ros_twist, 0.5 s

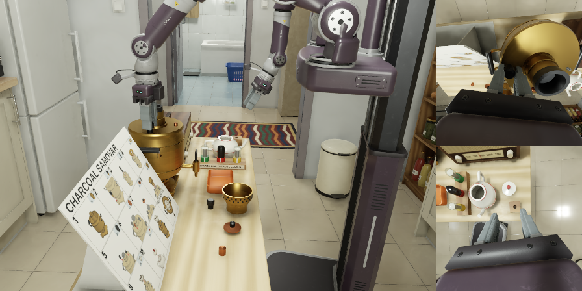R 343 -258 185, 47 17 -87, 35 -94 0, 46. L 554 274 254, -1 0 -100, -4 -100 0, 24. Base. Camera 122 1208 608, 21 -90 -38, -97 -24 2

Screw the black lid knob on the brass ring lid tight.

right_twist: {linear: {x: 0.000, y: 0.000, z: 0.000}, angular: {x: 0.00, y: 0.00, z: 0.00}}
right_gripper: {position: 0.046}
left_twist: {linear: {x: 0.000, y: 0.000, z: 0.004}, angular: {x: -0.01, y: -0.01, z: -1.59}}
left_gripper: {position: 0.019}
cmd_vel: {linear: {x: 0.000, y: 0.000}, angular: {z: 0.000}}
